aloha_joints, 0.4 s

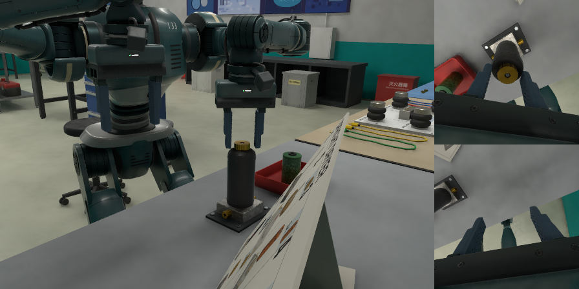R joints 102 44 -88 98 -80 100 -127, 468 -206 233, 0 -1 -100, 2 -100 1, 74. L joints 94 13 -89 79 -86 93 -144, 494 14 164, -1 0 -100, -50 -86 1, 48. Torso joints 341. Base. Camera 1022 -421 381, -78 55 -31, 57 82 1
[1.638, 0.230, -1.551, 1.382, -1.507, 1.617, -2.517, 0.43, 1.786, 0.775, -1.528, 1.704, -1.396, 1.750, -2.210, 0.67, 0.341, 0.000, 0.000, 0.000]

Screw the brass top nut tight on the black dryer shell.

[1.733, 0.289, -1.483, 1.434, -1.426, 1.721, -2.507, 0.43, 1.786, 0.774, -1.528, 1.704, -1.396, 1.750, -2.209, 0.67, 0.341, 0.000, 0.000, 0.000]
